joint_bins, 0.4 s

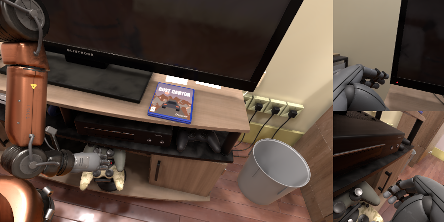R joints 59 110 -31 91 17 -75 73, 51 -453 375, 40 -21 -89, -38 -93 4, 43, tips 13 12 104, 18 67 105, 3 67 105, -10 68 102. L joints 36 69 3 110 -76 -62 46, 450 112 684, 13 -89 -44, -97 -1 -26, 81, tips 13 10 103, 18 -89 104, 3 -89 105, -11 -90 102. Torso joints 7. Camera -318 -450 934, 61 -40 -68, -44 -89 12

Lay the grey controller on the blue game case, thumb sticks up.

130 128 124 114 131 142 120 135 128 128 128 128 128 128 128 128 128 128 128 128 128 128 128 128 128 128 128 255 128 128 128 128 128 128 128 128 128 128 128 128 128
